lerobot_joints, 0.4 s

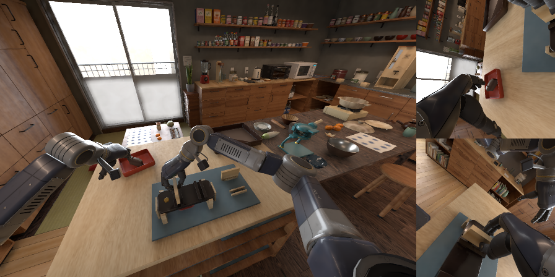R joints 17 81 -74 75 103 -75 -45, 481 48 137, 0 2 -100, -15 99 2, 8, tips 14 35 124, 23 58 125, 6 57 125, -10 43 56, -22 42 51. L joints 52 77 -66 98 51 -79 -6, 582 275 189, 25 42 -87, -84 54 1, 96, tips 15 12 123, 21 -105 124, 4 -106 125, -13 -107 122, -27 -101 104. Torso joints 525. Base. Head -10 33. Camera 122 -15 586, 82 -15 -55, -18 -98 0
{"right_j1.pos": 17.2, "right_j2.pos": 80.8, "right_j3.pos": -73.9, "right_j4.pos": 74.6, "right_j5.pos": 102.7, "right_j6.pos": -75.0, "right_j7.pos": -44.9, "right_grip.pos": 8, "right_thumb_x.pos": 14.1, "right_thumb_y.pos": 34.7, "right_thumb_z.pos": 123.9, "right_index_x.pos": 23.1, "right_index_y.pos": 57.6, "right_index_z.pos": 125.3, "right_middle_x.pos": 5.7, "right_middle_y.pos": 57.3, "right_middle_z.pos": 125.1, "right_ring_x.pos": -10.0, "right_ring_y.pos": 42.8, "right_ring_z.pos": 55.9, "right_little_x.pos": -22.1, "right_little_y.pos": 41.8, "right_little_z.pos": 50.8, "left_j1.pos": 52.1, "left_j2.pos": 77.1, "left_j3.pos": -66.2, "left_j4.pos": 97.8, "left_j5.pos": 50.5, "left_j6.pos": -79.1, "left_j7.pos": -5.8, "left_grip.pos": 100, "left_thumb_x.pos": 15.2, "left_thumb_y.pos": 12.5, "left_thumb_z.pos": 122.8, "left_index_x.pos": 21.0, "left_index_y.pos": -105.4, "left_index_z.pos": 124.0, "left_middle_x.pos": 4.3, "left_middle_y.pos": -106.0, "left_middle_z.pos": 124.8, "left_ring_x.pos": -12.5, "left_ring_y.pos": -107.1, "left_ring_z.pos": 121.7, "left_little_x.pos": -27.1, "left_little_y.pos": -101.0, "left_little_z.pos": 104.0, "t1.pos": 525.3, "forward.pos": 0.0, "left.pos": 0.0, "turn_left.pos": 0.0, "pan.pos": -10.2, "tilt.pos": 33.2}

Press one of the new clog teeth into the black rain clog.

{"right_j1.pos": 17.6, "right_j2.pos": 79.9, "right_j3.pos": -73.9, "right_j4.pos": 74.9, "right_j5.pos": 102.3, "right_j6.pos": -74.5, "right_j7.pos": -46.2, "right_grip.pos": 0, "right_thumb_x.pos": 14.1, "right_thumb_y.pos": 43.7, "right_thumb_z.pos": 120.9, "right_index_x.pos": 22.8, "right_index_y.pos": 53.5, "right_index_z.pos": 124.2, "right_middle_x.pos": 6.1, "right_middle_y.pos": 51.4, "right_middle_z.pos": 122.5, "right_ring_x.pos": -10.1, "right_ring_y.pos": 43.2, "right_ring_z.pos": 56.2, "right_little_x.pos": -21.5, "right_little_y.pos": 42.1, "right_little_z.pos": 51.6, "left_j1.pos": 52.1, "left_j2.pos": 77.1, "left_j3.pos": -66.2, "left_j4.pos": 97.8, "left_j5.pos": 50.5, "left_j6.pos": -79.1, "left_j7.pos": -5.9, "left_grip.pos": 100, "left_thumb_x.pos": 15.3, "left_thumb_y.pos": 12.3, "left_thumb_z.pos": 122.6, "left_index_x.pos": 20.9, "left_index_y.pos": -105.6, "left_index_z.pos": 123.9, "left_middle_x.pos": 4.4, "left_middle_y.pos": -106.2, "left_middle_z.pos": 124.8, "left_ring_x.pos": -12.6, "left_ring_y.pos": -106.3, "left_ring_z.pos": 122.1, "left_little_x.pos": -27.6, "left_little_y.pos": -104.5, "left_little_z.pos": 101.8, "t1.pos": 525.3, "forward.pos": 0.0, "left.pos": 0.0, "turn_left.pos": 0.0, "pan.pos": -10.2, "tilt.pos": 33.2}
